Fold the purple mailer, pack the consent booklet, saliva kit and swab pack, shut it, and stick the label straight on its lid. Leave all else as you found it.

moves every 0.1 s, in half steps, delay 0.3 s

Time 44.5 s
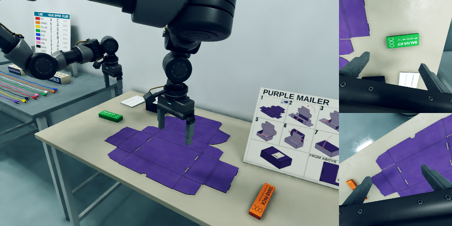C527 R503596402500600500432500573110e510501348 L431602513500600500432500573110e375559462

hold
R500504500 L500504500
R500516500e500516500 L500516500e500516500
R498532499e500532500 L500530500e500534500
R500546500e500546500 L500546500e500546500
R502554501e499552502 L500556500e497546501
R500554500e499550502 L500554500e497544501
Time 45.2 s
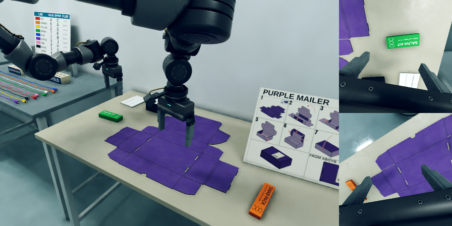C527 R503598402500600500432500573110e510502348 L431604513500600500432500573110e375559463

R500546500e500546500 L500546500e497544501
R500540500e500542500 L500540500e500544500
R500542500e500544500 L498542499e500544500
R500544500e500544500 L500544500e500544500
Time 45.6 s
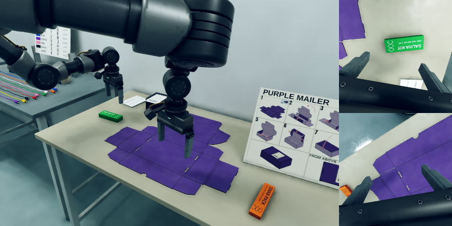C527 R503609402500600500432500573110e509512348 L431615513500600500432500573110e375569463

R500544500e500544500 L500544500e500544500
R500542500e500542500 L500542500e500544500
R498534499e501538498 L500534500e503542499
R498522499e501528498 L498522499e506536499
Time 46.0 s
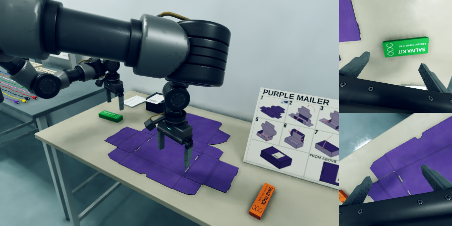C527 R503617402500600500432500573110e509521348 L431624513500600500432500573110e375578463

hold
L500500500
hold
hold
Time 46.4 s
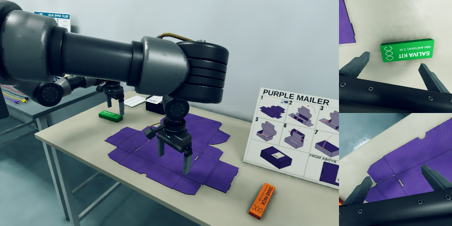C527 R503623402500600500432500573110e510529348 L430630513500600500432500573110e375586462

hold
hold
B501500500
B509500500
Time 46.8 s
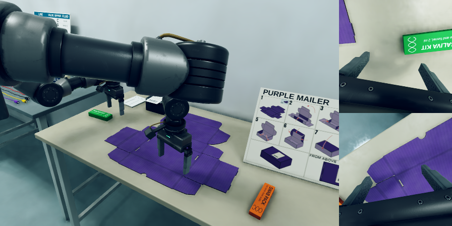C527 R503623402500600500432500573110e510529348 L431630513500600500432500573110e375587462

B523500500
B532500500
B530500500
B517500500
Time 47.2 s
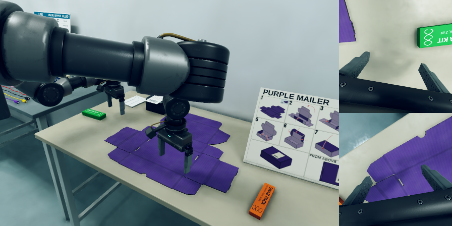C527 R504623404500600500432500573110e511529349 L432629514500600500432500573110e376587463

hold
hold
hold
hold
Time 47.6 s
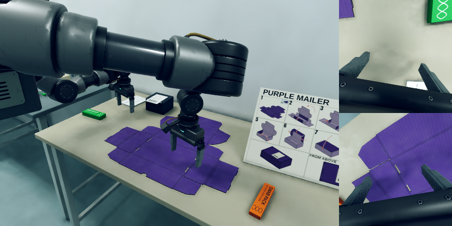C527 R514625413499600499432500573110e519529357 L442631524499600499432500573110e385587471

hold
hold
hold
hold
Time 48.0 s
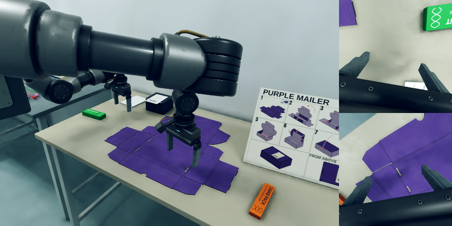C527 R511622410501600501432500573110e519529356 L439628520501600501432500573110e384587471

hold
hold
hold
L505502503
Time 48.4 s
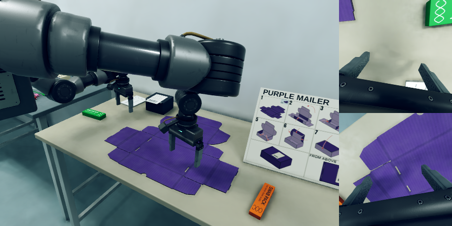C527 R512623411500600500432500573110e519529357 L440630522500600500432500573110e385587471

L510496504503504499500
L518488504509512496500
L533482508514520492500
L548476510517526492500
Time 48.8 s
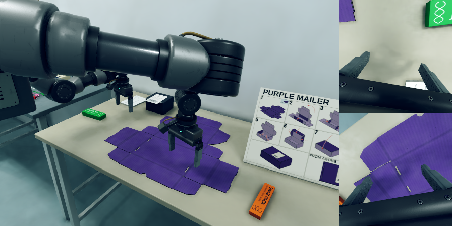C527 R512624411500600500432500573110e519529357 L440630522500600500432500573110e385587471

L562470510522532490500
L574466506528540489500
L583460499531548488500
L589456489532556487500
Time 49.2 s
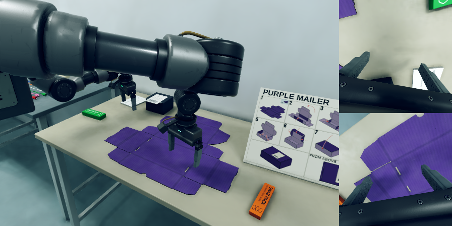C527 R512623411500600500432500573110e519529357 L448626524505599510444495583110e386585473

L596458477533564488500
L600462463535572489500
L596468446533576492500
L588476430532582494500e510472530
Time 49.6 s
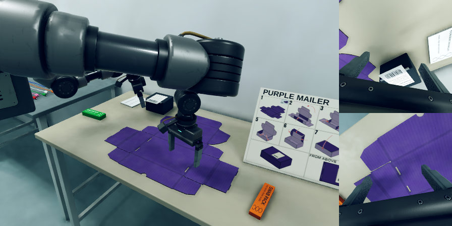C527 R512623411500600500432500573110e519529357 L465618523520594527475478594110e387582477

L578486414530584497500e510468534
L561500401528588501500e509464536
L542514394523590505500e507462535
L518522394518590509500e508458537
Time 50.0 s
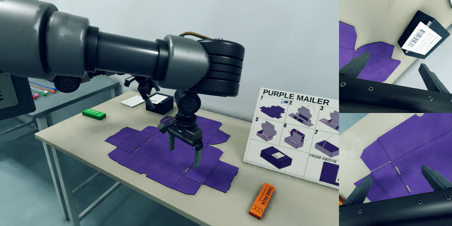C527 R512624411500600500432500573110e519529357 L484612511541585532524456587110e389576482

L497522395514588511500e511450540
L480512403512582515500e513440543
L470494418510574513500e515430544
L463476430512570512500e517416548
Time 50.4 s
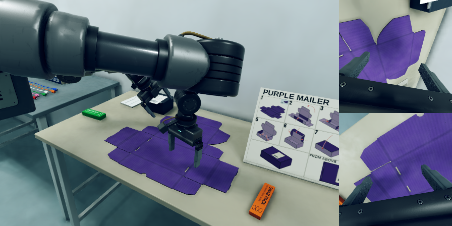C527 R512624411500600500432500573110e519529357 L492615490553583516570447548110e391569489

L454464441512564512500e516400550
L442458453512558515500e514392546
L431460467511552516500e511392540
L418466480511544521500e507392535
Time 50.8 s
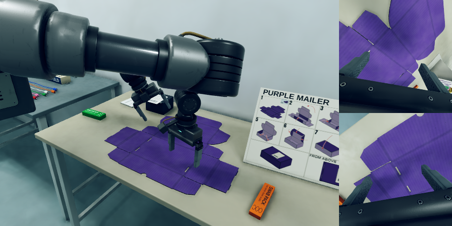C527 R512624411500600500432500573110e519529357 L486613474549587498587451501110e394555498

L412476495511536523500e502402527
L407480506510530525500e499406521
L404484514509524527500e494414517
L408488521508518526500e494424513
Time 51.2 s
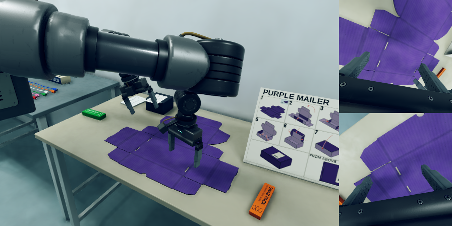C527 R512624411500600500432500573110e519529357 L471606468536593491587463468110e396534507

L415490523506514525500e491434511
Re500500500 L427490523505510522500e490446508
L442488518504508517500e493454503
L457492513504506512500e497468501
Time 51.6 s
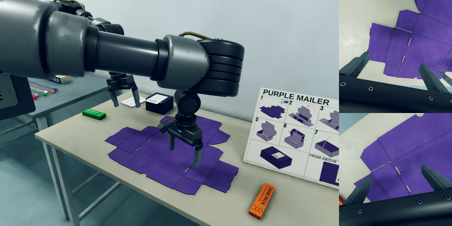C527 R512624411500600500432500573110e519529357 L452603471518598493586481452110e395517511

L474494508502502508500
L489498503
hold
hold
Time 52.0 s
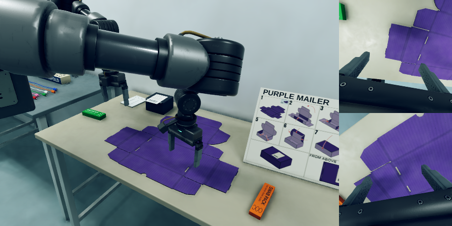C527 R512623411500600500432500573110e519529357 L441601475508600496585491448110e393507512

R514496499500468500460 L500510500500500500460
R526494495502436501460 L500520500500502500460
R534494495502422501460 L500524500500502500460
R534494495503420499460 L501524498500500500460
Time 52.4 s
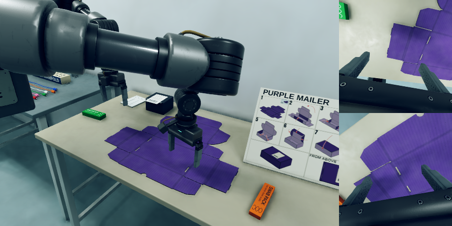C527 R512624411500600500431500572110e519529357 L441601475507600496585492448110e393507512

R535492496503418499468e504474500 L501524498500500500461
R534492495503420499500 L500524500
R534494495502420501500 L500524500
R534494495502420501500 L498524499
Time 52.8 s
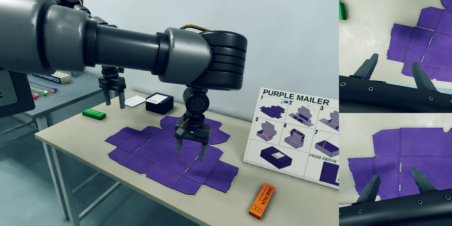C527 R519622410499600501403499525063e519526356 L441607475506600496585492447067e393510512

R535494496503418499500 L500524500
R535494496503418499500 L500524500
R534494495503418499500e501476510 L500524500
R533492497503418499500 L498524499
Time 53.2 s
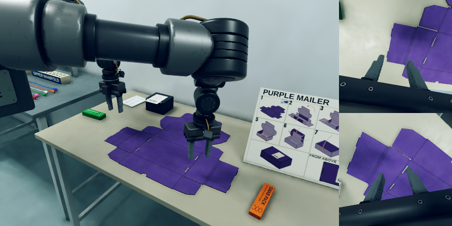C527 R526621409498600502405498469050e520521356 L441611475506600496585492447050e394514512

R533492497503420499500 L500524500
R533492497504420498500 L500524500
R534494495506420499500 L500524500
R535494493506418499500e502494504 L500524500
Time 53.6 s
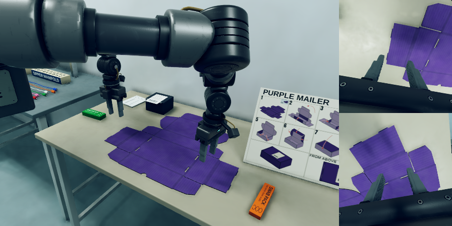C527 R533620408497600502438500422050e520517357 L441616475506600496585492447050e394518511

R534494495506418499500e500504500 L500522500
R534494495504418498500e500504507 L500524500
R534494495504420498500e499504509 L500524500
R533496497506420499500e496502510 L500524500
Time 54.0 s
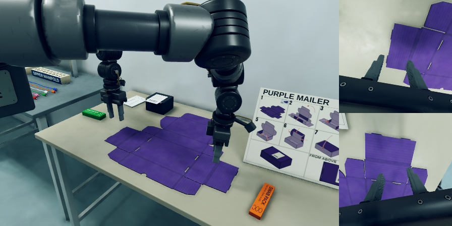C527 R540619407495600503490503401050e520514359 L441621475506600496585492447050e394521511

R530498497506420499500e498508511 L500524500
R530502497507418497500e498512511 L498524499
R526510495504422498500e493520515 L498524499
R525524497504430498500e493530524 L500524500501500498500
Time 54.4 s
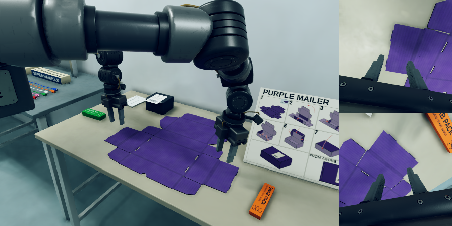C527 R547618406494600504545506411050e520515360 L441626475506600496585492447050e395525510

R520566498503456499500e482560536 L500524500
R514600499 L499524502
R507580500
R503534499 L500506500
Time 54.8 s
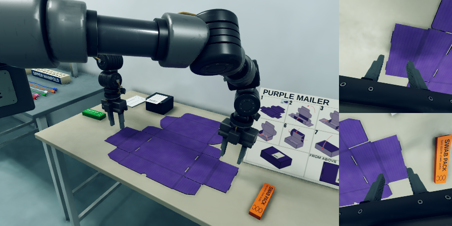C527 R552621406493600504583508445050e519519363 L441631475507600496584492447050e395528509

hold
hold
hold
R500522504 L503522499
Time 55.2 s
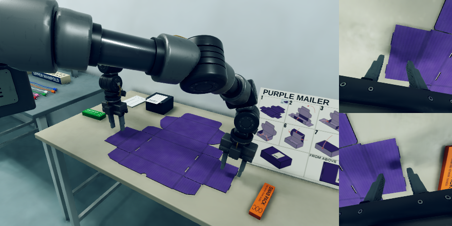C527 R554634406493600504585508448050e514531370 L441634475507600496585492447050e395531508

R500542504 L506542499
R498544503 L504544498
R499528502 L503526499
L501512498
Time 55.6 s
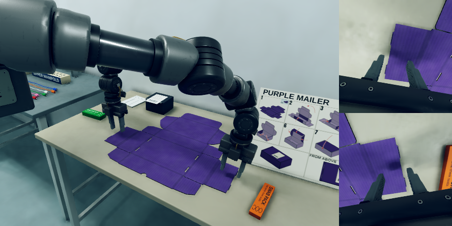C527 R553636406493600504585508447050e514532371 L441637475507600496585492447050e395532508

hold
R500504500
hold
hold
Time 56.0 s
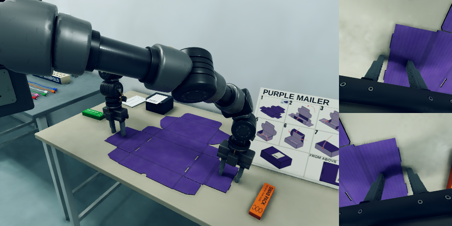C527 R553641406493600504585508447050e511538374 L441641475507600497585493447050e396536506

R494502506 L508506495
R488502509 L514504492
R485502512 L518504490
R487500510 L522502488
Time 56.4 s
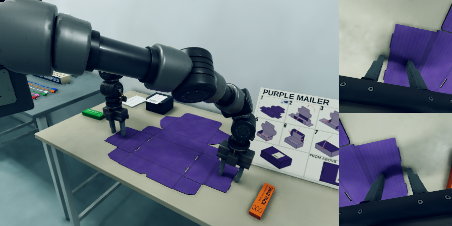C527 R553641406494600504585507447050e511538374 L441641475506600497585493447050e396536506

R490500508
hold
R495494504 L508496495
R493488503 L508488495
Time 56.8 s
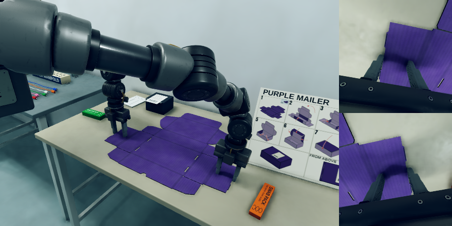C527 R551641408494600504585507447051e512537373 L443641474505600497585494447052e398536504

R484484499 L505482496498502496500
R474484493502502501500 L498482496498504496500
R458488484502506501500 L489486495498506496500
R447494479501508503500 L480492497499508497500e490488513
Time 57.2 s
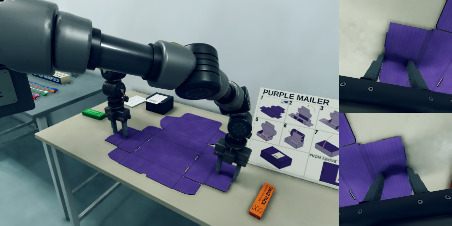C527 R551640407494600504585507447052e513535372 L444640474506600497585494447052e398536504

R437496476502510504500 L477496500498510499500
R432498473502510504500 L474498500497512498500
R431498472502510504500 L472496499498512496500
R428498472502510504500 L472496499498512496500
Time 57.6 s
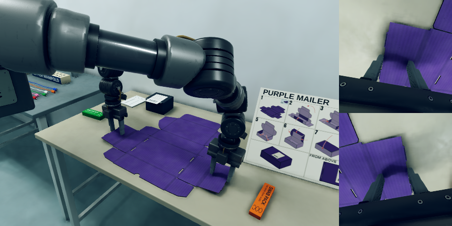C527 R543638403495600504582506443052e517531362 L440638474505600497582494443052e396533506

R428496472502512504500 L475494499498512499500
R430496473502512504500 L475494499498510499500
R433496475502510504500 L479492496497510498500
R438494478502508504500 L480492495498510496500
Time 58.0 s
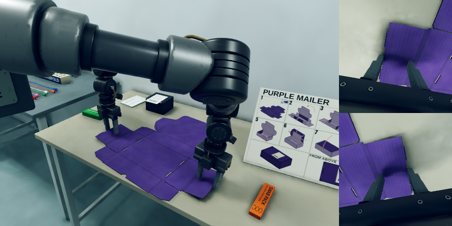C527 R531637396495600504577506437052e520529349 L433638475505600496577493437052e392532510

R448494485502506504500 L484492495498508496500
R460494492501506503500 L491494495497506498500
R472488499 L500486493
R481480507 L509478489
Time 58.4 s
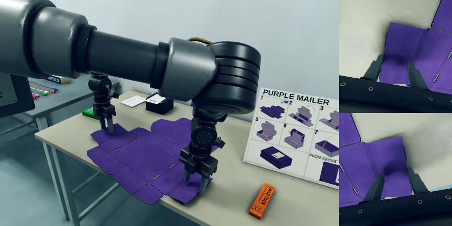C527 R519636391496600505573506432052e520529340 L428636476505600496573494431052e389531512

R483474516 L515472483
R481472519 L519470481
R479474522 L520472479
R477476521 L522476476
